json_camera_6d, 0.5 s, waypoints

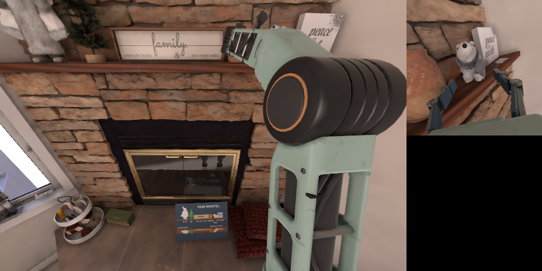R 283 -366 591, 68 -31 66, 73 34 -60, 102. Base. Head 0 31. Camera 1292, 0 -86 -51
{"arm": {"position": [0.283, -0.366, 0.591], "rotation": [0.040, -0.888, -0.458, 0.728, 0.340, -0.595], "gripper": 0.102}, "base": [0.000, 0.000, 0.000], "head": [0.001, 0.540]}

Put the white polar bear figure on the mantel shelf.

{"arm": {"position": [0.257, -0.348, 0.557], "rotation": [0.039, -0.887, -0.460, 0.731, 0.339, -0.592], "gripper": 0.102}, "base": [0.000, 0.000, 0.000], "head": [0.001, 0.540]}
